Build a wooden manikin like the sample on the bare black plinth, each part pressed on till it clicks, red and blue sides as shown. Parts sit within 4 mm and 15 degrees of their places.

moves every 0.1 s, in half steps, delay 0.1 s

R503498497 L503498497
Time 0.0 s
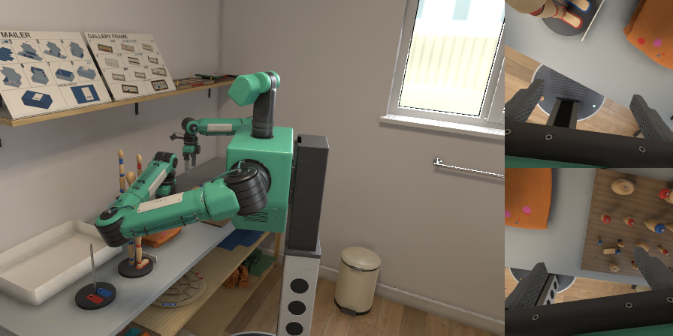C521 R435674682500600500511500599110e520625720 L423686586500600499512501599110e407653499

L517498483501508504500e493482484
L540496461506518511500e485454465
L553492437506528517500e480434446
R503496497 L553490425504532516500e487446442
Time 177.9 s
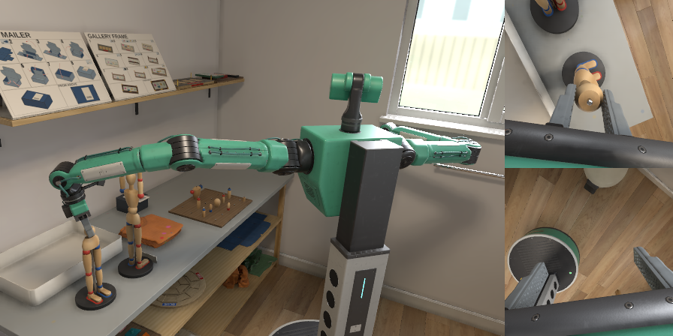C521 R679674713501600500596500529110e748625651 L374676527523597513551499414033e451602527

L504516499
L506522500500500500500
L504524501
L503520500
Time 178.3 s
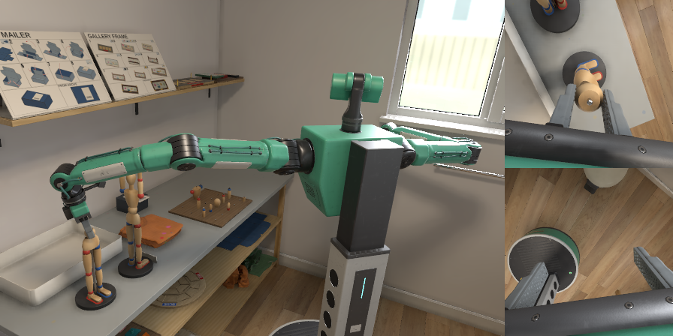C521 R680674713500600500596500529110e748625651 L374677527522597513552500414033e451602527

L503506500
L501494499
L501490499
hold
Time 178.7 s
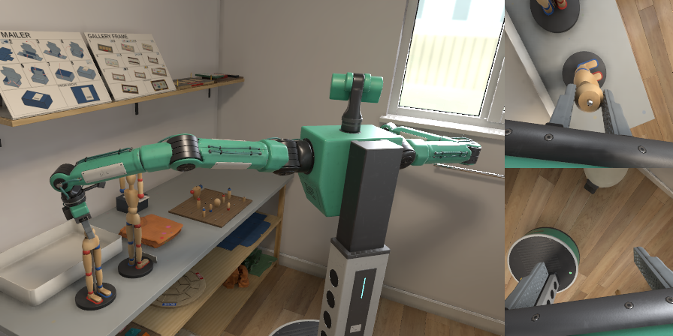C521 R679674713501600500596500529110e748625651 L374677527522597513552500414033e451602527

hold
hold
L503494497
L503498497500500500510
hold
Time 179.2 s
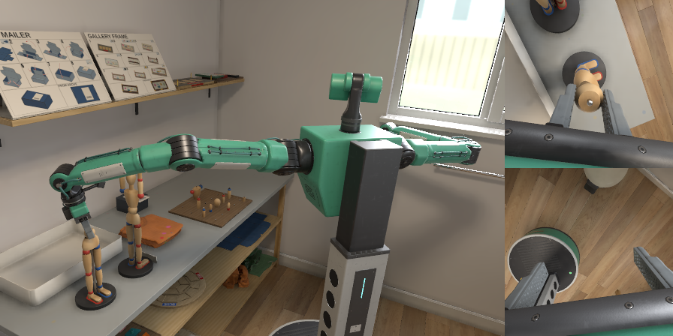C521 R679673713501600500596500529110e748625651 L374677527522597513552500414033e451602527

hold
hold
L501494499
L497472494
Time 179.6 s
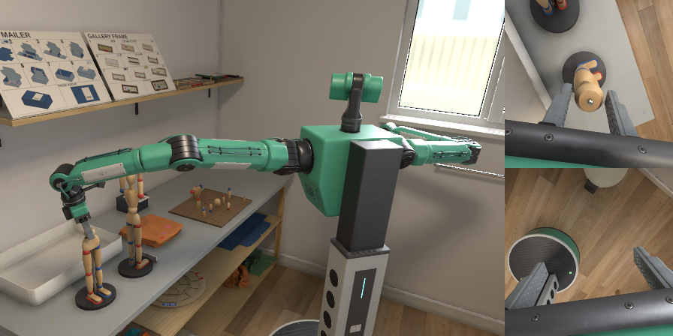C521 R679674713501600500596500529110e748625651 L374677527522597513552500414043e451602527

L497450492
L521444496500498500500
L555452504501498499500
L586478513503498497500e567432439
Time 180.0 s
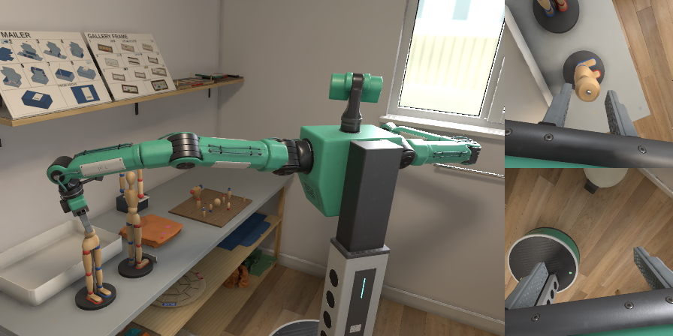C521 R679674713501600500596499529110e748625651 L374670526522597513552500414043e453599526

L607506520503498497500e572436439
L612530527503496497500e569448448
L609538533504496496510
L605542534504496496500
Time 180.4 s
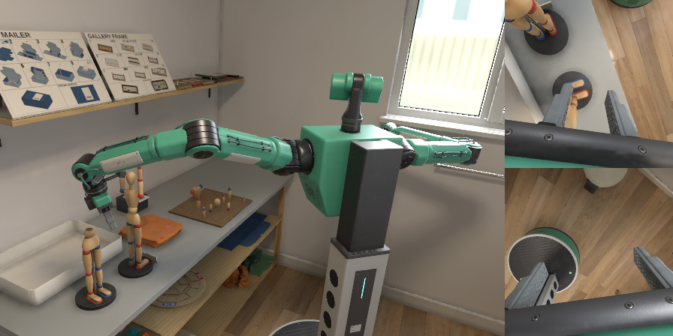C521 R679674713501600500596500529110e748625651 L394670530523596514553500415043e467585514

L605546537503496494500
L602546540504496496500e538478479
L600546544504496496500
L596548548504494496500
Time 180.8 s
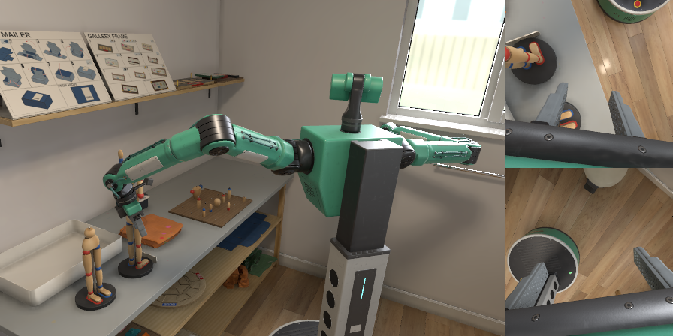C521 R679674713501600500596500529110e748625651 L415679538526595517556500417053e478580507

L590548554504494496500
L586546561501494496500e503492503
L580544570501492496500e491492511
L573540579504492496500e480498517
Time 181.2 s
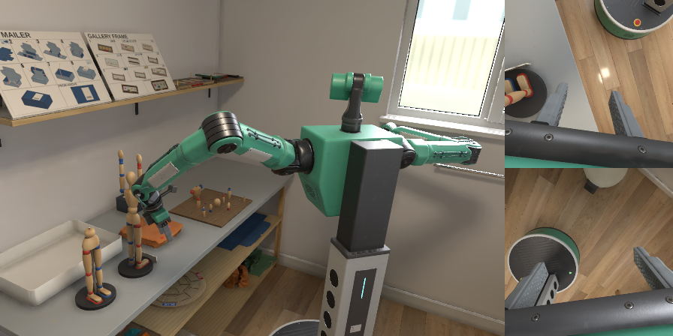C521 R679674713501600500596500529110e748625651 L435690550527594520559500419053e481578505

L568538585504492496500
L559536594504492496500
L548532599504490496500
L536528605504490496500
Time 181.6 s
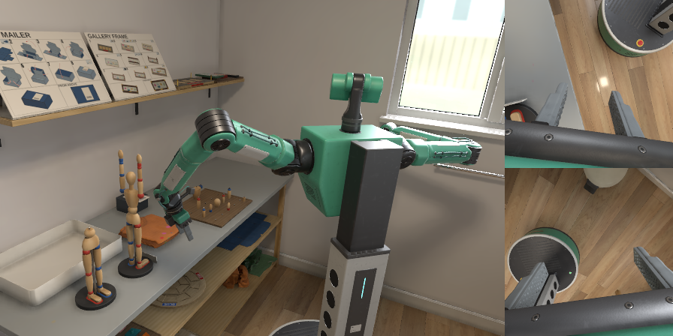C521 R679674713500600500596500529110e748625651 L449698568529593523564499423053e475579510

L529524609503490497500
L521520612504490499500e435522562
L514516613504490499500e438526562
L508512613504490499500
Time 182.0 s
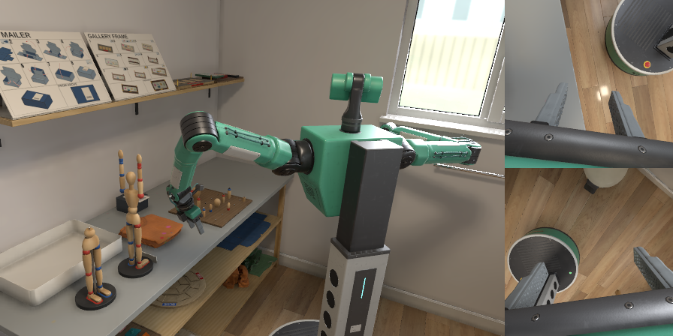C521 R679674713501600500596500529110e748625651 L455704591529592527569500428053e462583521

L502510616501490499500
L497506613501492499500
L491504613503492500500
L490502612503490500500
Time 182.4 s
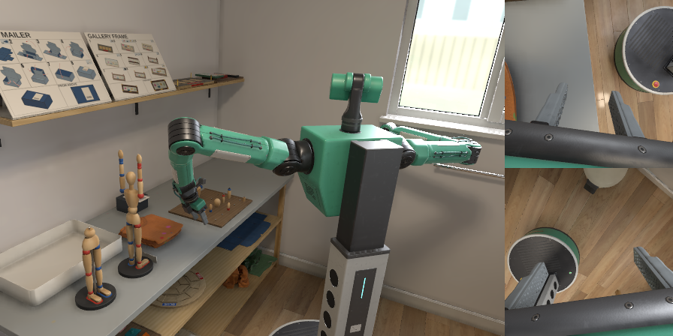C521 R679674713501600500596500529110e748625651 L455706613528591530574499432053e450592534

L486502613503490500500
L484500615500492500500
L481500614500492500500
L480498613501490501500
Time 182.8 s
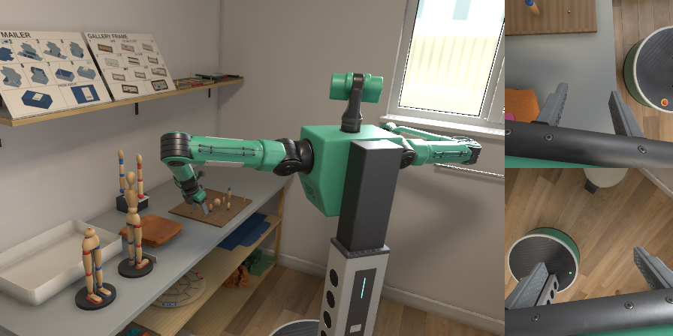C521 R679674713500600500596500529110e748625651 L452707640527591532578499437053e442607545

L480498613501490501500
L478496612501492501500
L476496612501492501500
L476498612501492501500
